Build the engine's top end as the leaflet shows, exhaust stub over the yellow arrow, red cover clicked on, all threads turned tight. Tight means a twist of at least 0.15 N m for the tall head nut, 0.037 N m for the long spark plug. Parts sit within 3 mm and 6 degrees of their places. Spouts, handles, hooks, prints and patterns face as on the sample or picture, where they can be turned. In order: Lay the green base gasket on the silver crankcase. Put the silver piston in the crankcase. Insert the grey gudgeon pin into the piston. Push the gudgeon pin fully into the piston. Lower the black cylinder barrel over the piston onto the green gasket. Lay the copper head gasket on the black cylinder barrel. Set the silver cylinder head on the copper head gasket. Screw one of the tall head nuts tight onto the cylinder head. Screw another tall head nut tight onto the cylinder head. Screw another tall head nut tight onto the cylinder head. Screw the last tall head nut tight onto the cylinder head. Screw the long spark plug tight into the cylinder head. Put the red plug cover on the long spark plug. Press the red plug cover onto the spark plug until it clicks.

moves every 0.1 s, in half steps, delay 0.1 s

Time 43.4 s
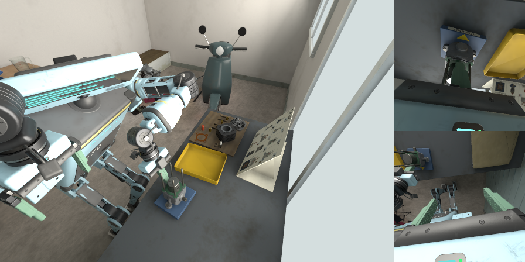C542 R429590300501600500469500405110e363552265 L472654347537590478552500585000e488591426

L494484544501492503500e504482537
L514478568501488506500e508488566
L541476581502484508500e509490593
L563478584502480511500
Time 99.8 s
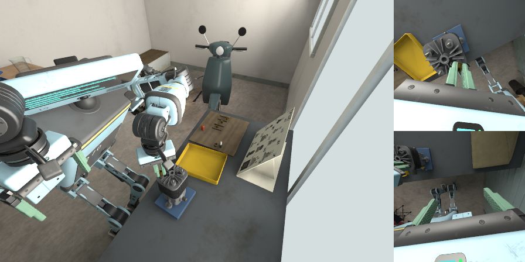C542 R429590300501600500469500405110e363552265 L469632341501600499404500471010e483582417

L502500501500610500500
L502500501500610500500e505518496
L502500501500610500500
L502500501500610500500e505520496
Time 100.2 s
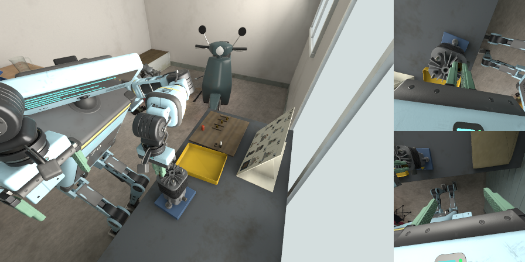C542 R429590300501600500469500405110e363552265 L469632341500600499413501549010e484585417

L502500501500610500500
L502500501500612500500e503516495
L502500501500612500500
L503500499500610500500e502514497
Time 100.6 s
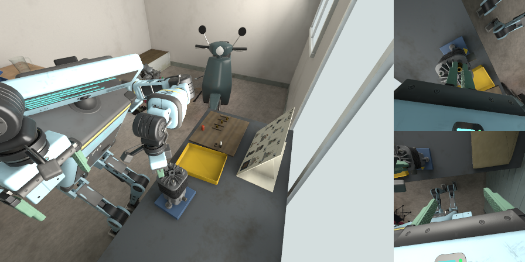C542 R429590300501600500469500405110e363552265 L469632341500600499477501597010e485589416

L503500499500610500500
L503500499500610500500e501508496
L503500499500610500500
L503500499500612500500
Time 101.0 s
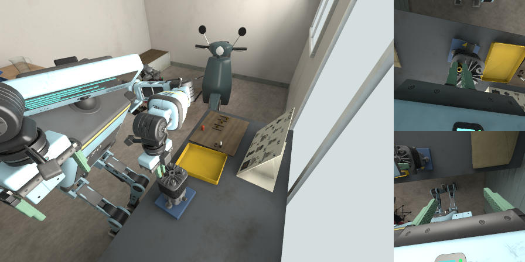C542 R429590300501600500469500405110e363553265 L469632341500600500555500583010e485592416

L503500499500610500500e501510496
L503500499500578500500
L503500499500534500500
hold
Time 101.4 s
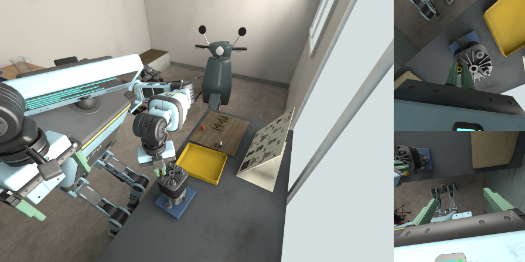C542 R429590300501600500469500405110e363553265 L469632341500600500597500525010e485594415

hold
L500500500500500500500
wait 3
L500500500500500500510
L500500500500500500508
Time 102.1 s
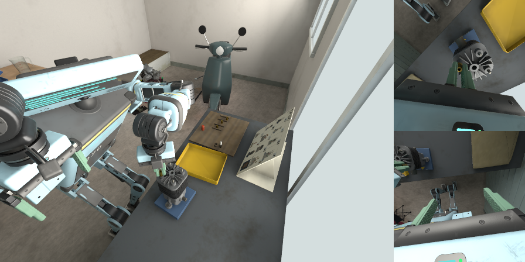C542 R429590300501600500469500405110e363553265 L469632341500600500598500521010e485594415

hold
L500500500
L500500500500492500500
L501500498500454500500
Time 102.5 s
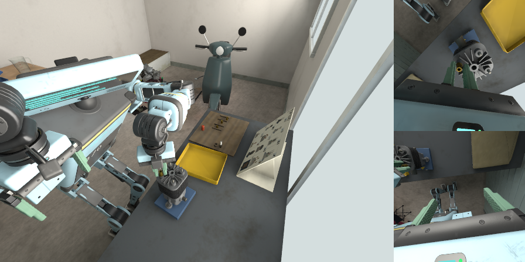C542 R429590300501600500469500405110e363553265 L469632341500600500598500521018e486594415

L501500498500414500500
L500500500500396500500e497484501
L500500500500392500500
L500500500500390500500
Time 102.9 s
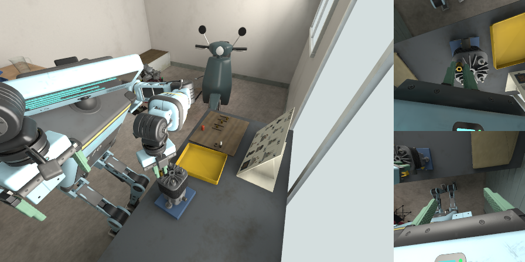C542 R429590300501600500469500405110e363553265 L470632341500600500567500574018e485592415

L500500500500390500500e498486503
L500500500500392500500
L500500500500392500500e497480505
L500500500500392500500
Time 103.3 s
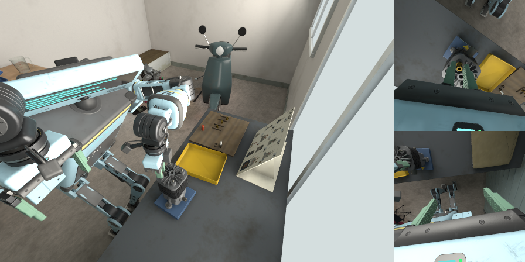C542 R429590300501600500469500405110e363553265 L470632341500600499502501600018e485590416

L500498500500392500500e495478504
L500500500500392500500
L502500501500390500500
L500500500500392500500e493480503
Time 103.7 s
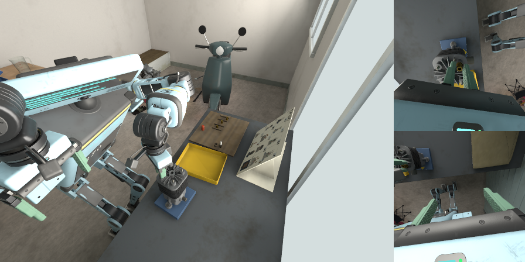C542 R429590300501600500469500405110e363553265 L470632341500600499430501571018e484586417

L500500500502392501500
L500498500500390500500e492476502
L500500500500392500500
L500500500500392500500e491474503
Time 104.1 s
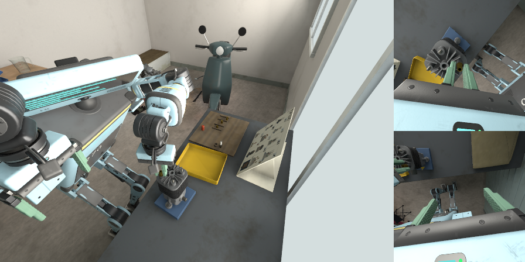C542 R429590300501600500469500405110e363553265 L470632341501600500400501498018e482582417

L500502500500392500500
L500500500500392500500e489474502
L500500500500392500500
L500498500500392500500e486472503
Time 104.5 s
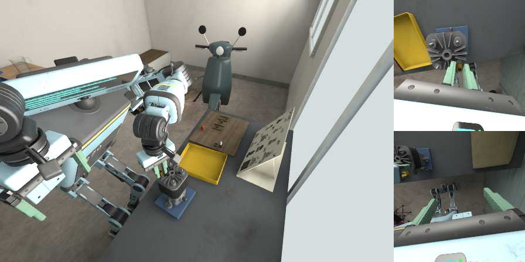C542 R429590300501600500469500405110e363553265 L470632341500600500432500427018e480576418

L498500499500392500500
L500500500500390500500e484472501
L500500500500392500500
L500498500500392500500e480468501
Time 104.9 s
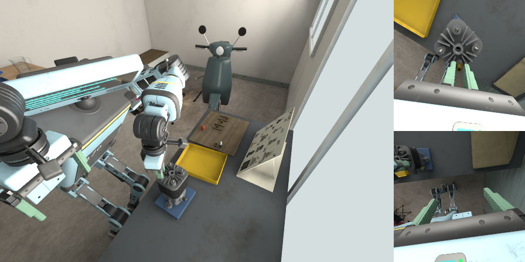C542 R429590300501600500469500405110e363553265 L470632341500600500506500400018e477571418

L500500500500400500500
L500500500500436500500
L500500500500476500500
hold
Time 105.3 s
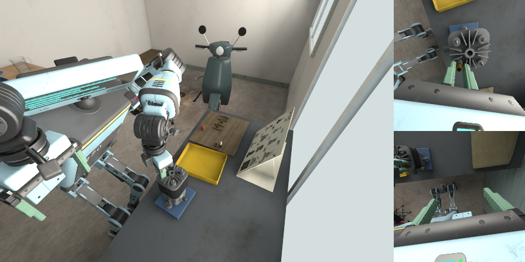C542 R429590300501600500469500405110e363553265 L470632341500600500566500425018e474566417

L500500500500500500482
hold
hold
hold
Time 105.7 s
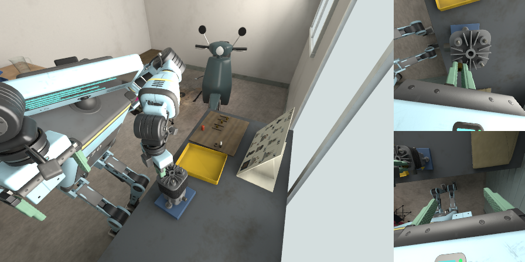C542 R429590300501600500469500405110e363553265 L469632341500600500568500427011e474565417

L500500500498508499500
L500500500498546499500e521530505
L500500500500586500500
L500500500500604500500
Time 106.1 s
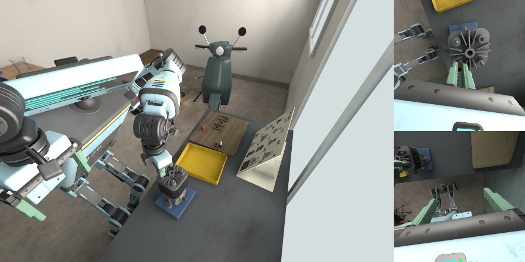C542 R429590300501600500469500405110e363553265 L469632341500600500557500418010e476568418

L500500500500608500500e517530500
L500500500500608500500
L500500500500610500500e513526499
L500500500500610500500
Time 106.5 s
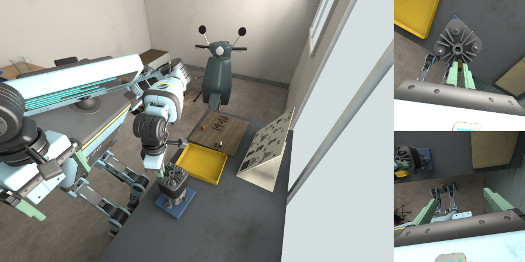C542 R429590300501600500469500405110e363553265 L470632341501600500483500402010e480575418

L500500500500608500500e510522500
L500500500500608500500
L502500501500608500500e508522498
L502500501500608500500e506516499
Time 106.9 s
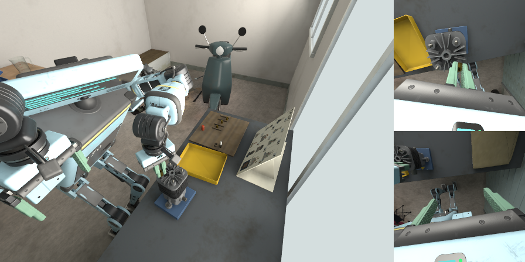C542 R429590300501600500469500405110e363553265 L469632341501600500417500445010e482581417

L502500501500608500500e503508499
L502500501500608500500
L502500501500610500500e506516499
L502500501500610500500
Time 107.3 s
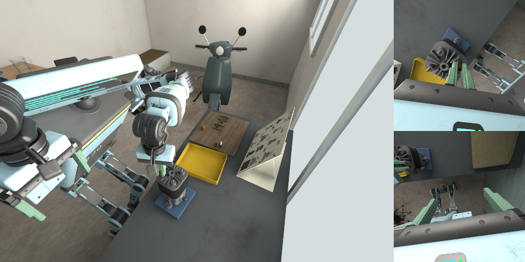C542 R429590300501600500469500405110e363553265 L469632341500600499402501522010e483584417

L502500501500608500500e504514498
L502500501500608500500
L502500501500608500500
L502500501500608500500e504516498
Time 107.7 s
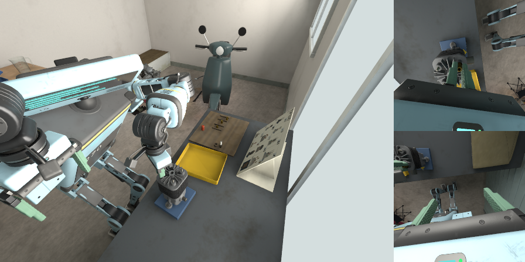C542 R429590300501600500469500405110e363553265 L469632341500600499449501586010e484588416

L503500499500608500500
L503500499500610500500
L503500499500608500500e502514497
L503500499500608500500
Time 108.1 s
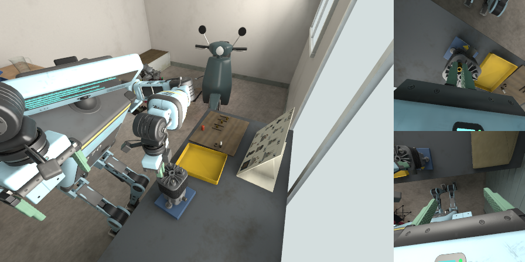C542 R429590300501600500469500405110e363553265 L469632341500600500526500596010e485592416

L503500499500608500500
L503500499500610500500e501510498
L503500499500602500500
L503500499500564500500
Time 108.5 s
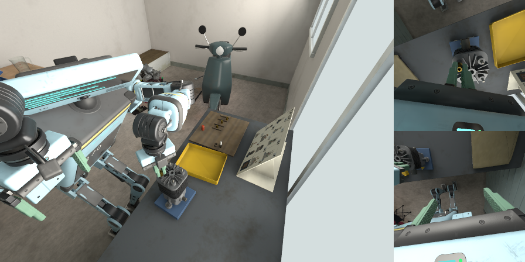C542 R429590300501600500469500405110e363553265 L469632341500600500592500539010e486595415

hold
hold
L503500499500500500500
hold
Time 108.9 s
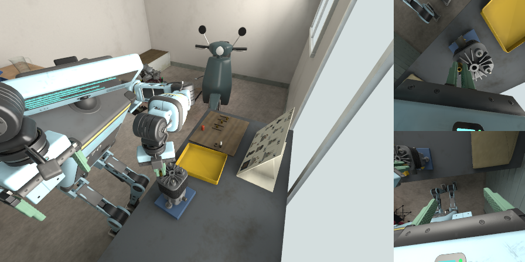C542 R429590300501600500469500405110e363553265 L469632341500600500598500521010e486595415

hold
L500500500500500500500
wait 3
L500500500500500500510
L500500500500500500508
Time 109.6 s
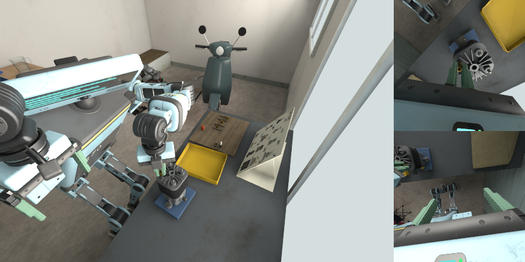C542 R429590300501600500469500405110e363553265 L469632341500600500598500520010e486595415

hold
L500500500
L500500500500496500500
L501500498500462500500e497476508
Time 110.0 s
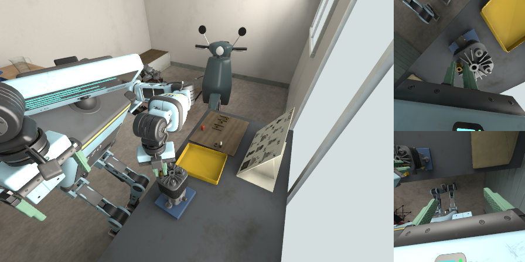C542 R429590300501600500469500405110e363553265 L469632341500600500598500520018e486595415

L501500498500420500500e494462508
L500498500500396500500
L500500500500392500500e497480505
L500502500500392500500
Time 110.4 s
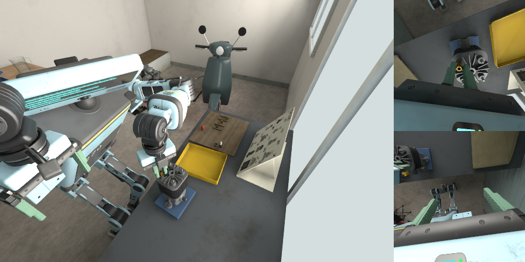C542 R429590300501600500469500405110e363552265 L470632341500600500577500564018e485590416

L502500501500392500500
L500500500500390500500e496484502
L500500500500390500500
L500500500500392500500e493476503
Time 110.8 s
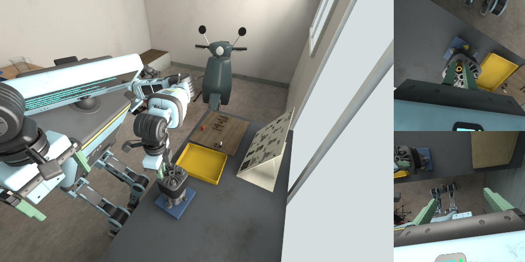C542 R429590300501600500469500405110e363553265 L470632341500600500497500600018e484586417

L500498500500392500500
L500498500500392500500
L500500500500392500500
L500502500500392500500
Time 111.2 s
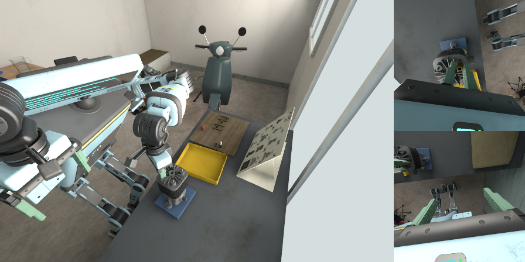C542 R429590300501600500469500405110e363553265 L469632341500600499433501574018e483583417

L500500500500392500500
L500500500500392500500e492478502
L500500500500392500500
L500498500500390500500e489474502
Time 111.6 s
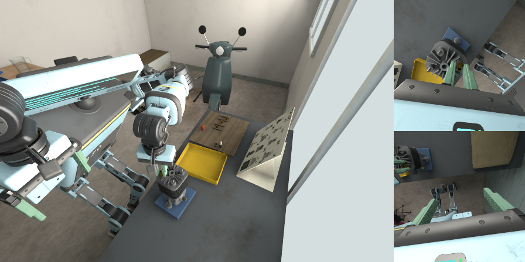C542 R429590300501600500469500405110e363552265 L470632341501600500400501504018e482579418

L500500500500390500500
L500500500500392500500e487474501
L500500500499392502500
L500500500500392500500e484472501
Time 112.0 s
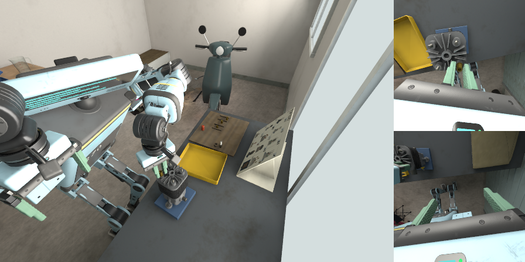C542 R429590300501600500469500405110e363553265 L470632341501600500429501430018e479574418

L500500500500392500500
L498500499500392500500e481470499
L500500500500392500500
L500500500500392500500e478468497
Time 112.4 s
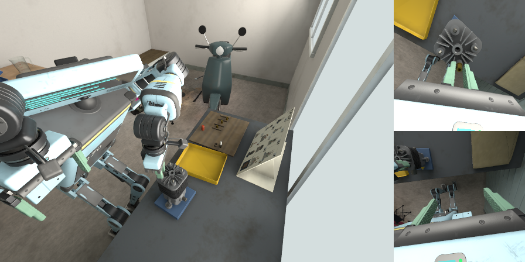C542 R429590300501600500469500405110e363553265 L470632341500600500501500400018e476568418

L500500500500394500500
L500498500500426500500
L500500500500470500500
hold
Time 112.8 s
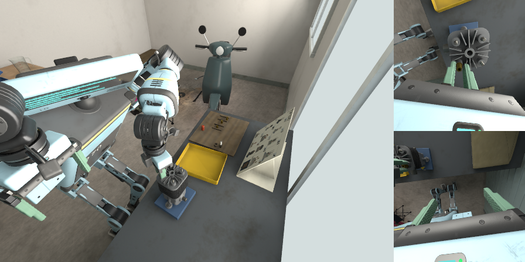C542 R429590300501600500469500405110e363552265 L470632341500600500567500426018e472563417

L500500500500500500482
hold
hold
hold
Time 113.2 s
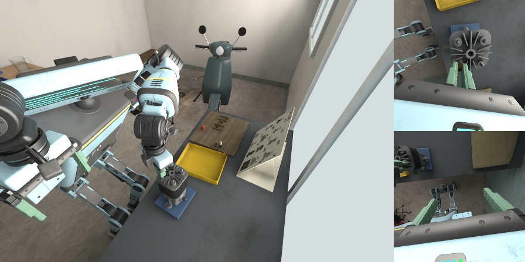C542 R429590300501600500469500405110e363553265 L469632341500600500568500426011e472563417

L501500498498504499500
L500500500500538500500e524530504
L500500500500580500500e542558507
L500500500500602500500
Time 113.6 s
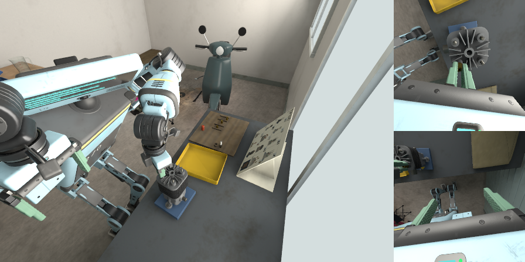C542 R429590300501600500469500405110e363552265 L469632341500600500552500415010e474565417

L500500500500608500500
L500500500500608500500
L500500500499606502500e513526502
L500500500499584502500
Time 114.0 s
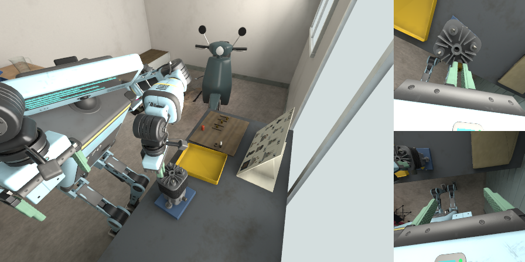C542 R429590300501600500469500405110e363553265 L470632341500600500476500403010e480575418

L500500500500556500500
L500500500500540500500
L500500500499538502500
L500500500500538500500
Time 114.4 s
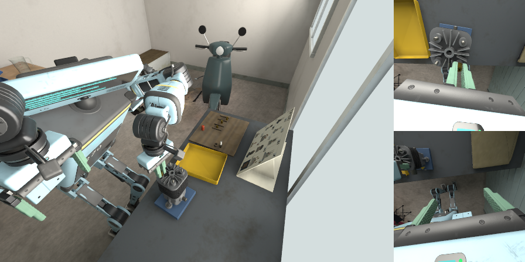C542 R429590300501600500469500405110e363553265 L469632341501600500436500423010e481579417

L502500501500536500500e503506499
L502500501500536500500
L502500501500536500500
L500500500500488500500
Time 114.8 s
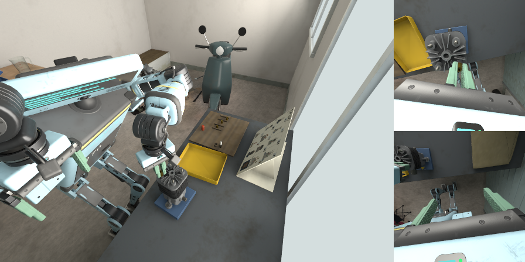C542 R429590300501600500469500405110e363553265 L469632341501600500418500443010e482580417

hold
hold
hold
hold
L500500500500524500500
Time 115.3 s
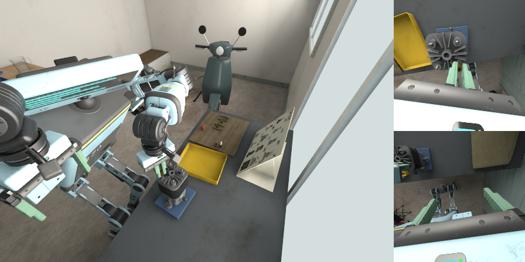C542 R429590300501600500469500405110e363553265 L469632341501600500425500434010e482580417

L500500500500548500500e503508499
L500500500500552500500
L500500500500544500500
L502500501500528500500
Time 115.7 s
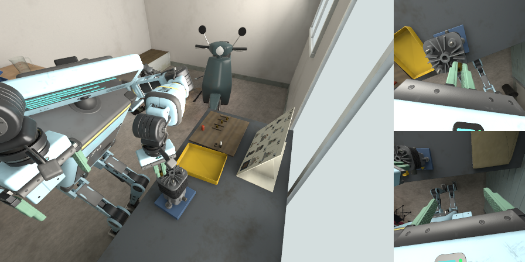C542 R429590300501600500469500405110e363553265 L469632341501600500411501455010e482581417

hold
hold
L502500501500500500510
L502500501500500500509
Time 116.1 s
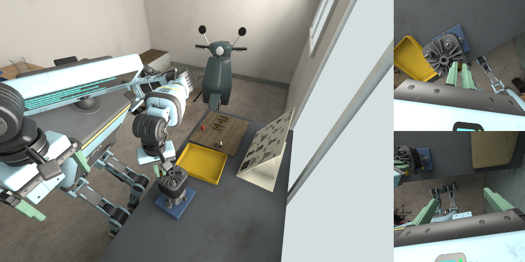C542 R429590300501600500469500405110e363553265 L469632341501600500406501466010e483582417

L500500500
hold
L498498499
L500486500
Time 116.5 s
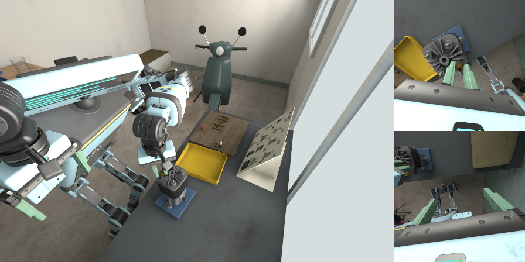C542 R429590300501600500469500405110e363553265 L470632341501600500406501466019e483582417

L504472505
L518462520500490500500
L534458535499480502500e503476538
L549472555499470502500e511484558
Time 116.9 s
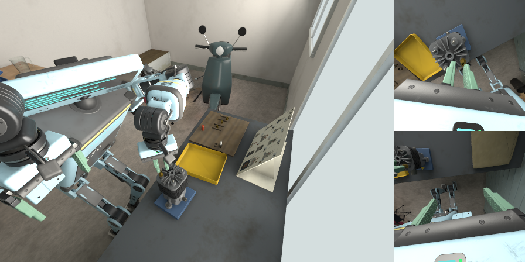C542 R429590300501600500469500405110e363553265 L472626344501600500408500462019e483580419

L558490571500464500500e516494572
L559504577502462501500e516502576
L555510576502464501500e512504578
L549514574500464500500
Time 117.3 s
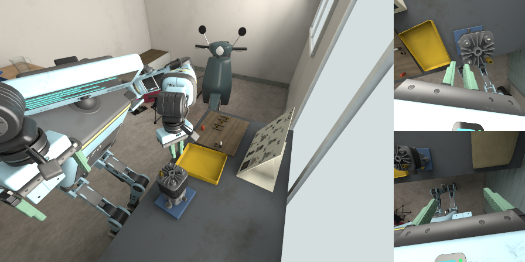C542 R429590300501600500469500405110e363553265 L485624361500600499423499437019e486579438

L543516575501462498500
L539522578500462500500
L539526578500462500500
L541528581502462501500e496516577
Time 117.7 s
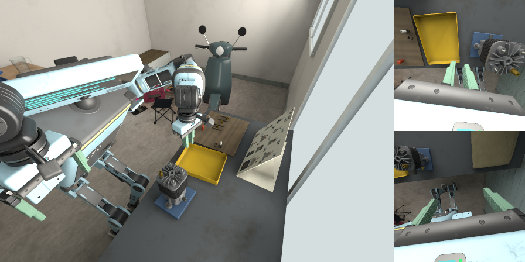C542 R429590300501600500469501405110e363553265 L493628375500600499441499420019e487581450

L540528583502462501500e491512574
L540528583500462500500e488516574
L539530585500462500500e486522573
L539530585500462500500e484520566
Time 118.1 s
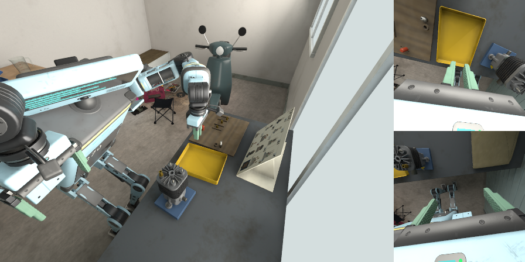C542 R429590300501600500469501405110e363553265 L502634393500600499466499406019e486584466

L538530582500462500500
L538528582501462498500
L539528585503462499500
L540528583500462500500
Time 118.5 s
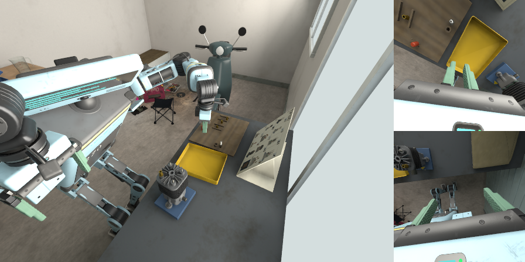C542 R429590300501600500469501405110e363553265 L512641413500600500497500400019e480591484

L540530583500462500500e475516548
L540530583500462500500
L538526582500462500500
L540528583500462500500
